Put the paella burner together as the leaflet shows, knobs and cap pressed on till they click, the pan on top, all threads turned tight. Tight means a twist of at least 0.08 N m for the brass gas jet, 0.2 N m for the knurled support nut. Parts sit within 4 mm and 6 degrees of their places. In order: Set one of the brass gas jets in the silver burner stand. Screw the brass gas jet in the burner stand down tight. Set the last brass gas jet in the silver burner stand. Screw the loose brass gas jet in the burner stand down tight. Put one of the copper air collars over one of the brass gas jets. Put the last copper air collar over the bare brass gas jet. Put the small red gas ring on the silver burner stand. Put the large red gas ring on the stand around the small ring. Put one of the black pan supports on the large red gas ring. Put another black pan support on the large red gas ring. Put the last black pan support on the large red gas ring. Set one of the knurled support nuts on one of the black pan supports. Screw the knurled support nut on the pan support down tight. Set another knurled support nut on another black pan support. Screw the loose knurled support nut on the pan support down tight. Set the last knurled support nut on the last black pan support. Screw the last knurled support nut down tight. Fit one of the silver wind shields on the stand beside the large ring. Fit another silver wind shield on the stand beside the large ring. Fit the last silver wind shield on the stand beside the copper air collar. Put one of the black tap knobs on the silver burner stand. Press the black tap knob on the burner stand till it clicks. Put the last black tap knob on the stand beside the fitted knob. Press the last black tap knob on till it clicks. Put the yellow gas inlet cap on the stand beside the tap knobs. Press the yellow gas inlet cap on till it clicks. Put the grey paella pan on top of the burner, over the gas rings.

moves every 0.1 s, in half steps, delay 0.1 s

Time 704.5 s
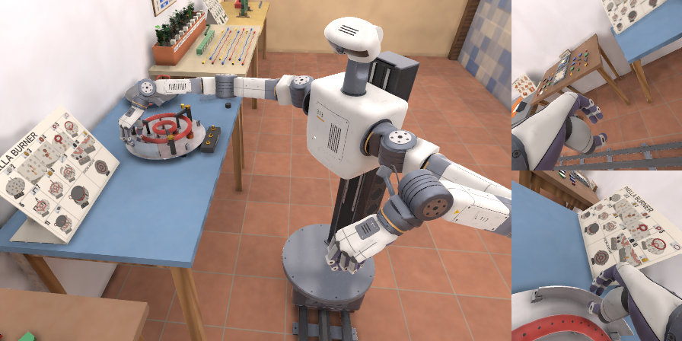C539 R374682528496600494437493423016t515531624i524562626m507563625r490541564l479539559e466643575 L549647358500600501598500519025t515473624i524433626m507433626r490460566l479460560e648630372

R502470504500502500500t500498500i500502500m500502500r500500502e502484507
R505440514500506500500e503472515
R515422537500518500500r500499501e517464543
R527428561500528500500r500499501e535474567
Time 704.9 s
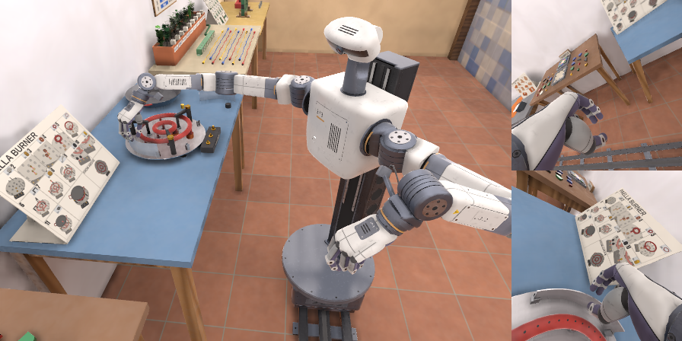C539 R376672531496600494433493426020t514529624i524564626m507565625r490541565l479539559e468639579 L549647358500600501598500519025t515473624i524433626m507433626r490460566l479460560e648630372

R534448584498536499500e550482583
R538472592497538500500
R539494595500540500500
R538500592500540500500
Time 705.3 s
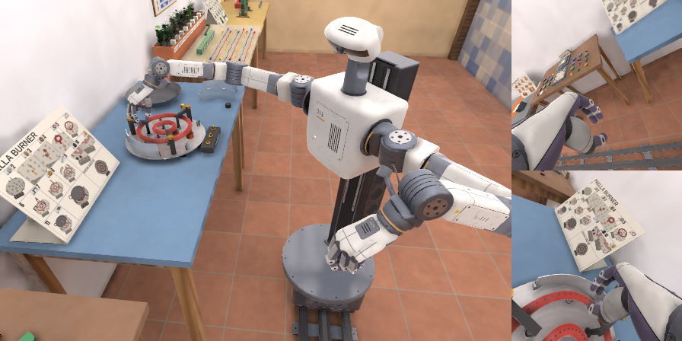C539 R383665549494600495416492447020t514529624i524564626m507565625r490540566l479539559e479636596 L549647359500600501598500519025t515473624i524433626m507433626r490460566l479460560e648629372

R538504589500540500500
R539506590500540500500
R538508592500540500500
R537508593500540500500
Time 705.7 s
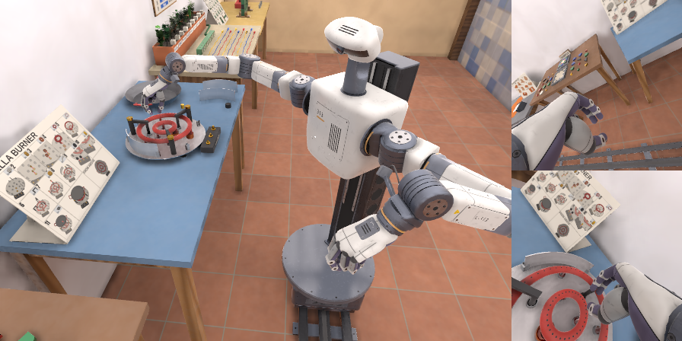C539 R392666570492600497403492476020t514529624i524564626m507565625r490540566l479539559e493633608 L549647358500600501598500519025t515473624i524433626m507433626r490460566l479460560e648629372

R538510592500540500500
R537508591500540500500
R538508592500540500500
R538506592500540500500e554492528
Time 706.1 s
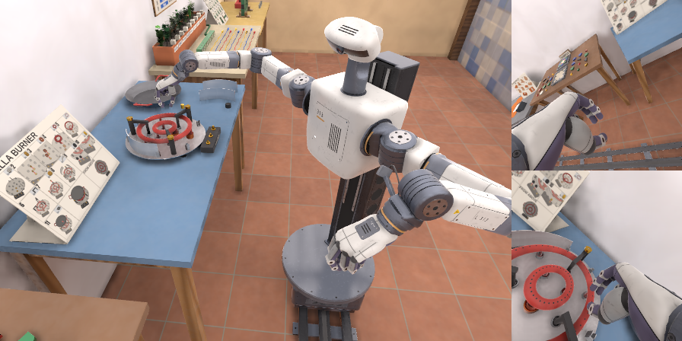C539 R399668586491600499400491501020t514529624i524564626m507565625r490540566l479539559e505630616 L549647358500600501598500519025t515473624i524433626m507433626r490460566l479460560e648629372

R538508592500540500500
R537508591500540500500
R540508593503540500500
R538508592502540501500
